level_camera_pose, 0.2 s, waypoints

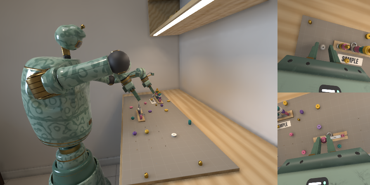R -24 266 887, 48 88 5, 10 0 -99, 19. L 102 333 1280, 48 88 5, 10 0 -100, 33. Base. Camera 391, -2 25 97, 100 8 0
R494566472548588505510500401019 L525583570548588505510500400033 B500500500

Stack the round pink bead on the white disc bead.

R494577471547588505510500401014 L526588570547588505510500401033 B500499500
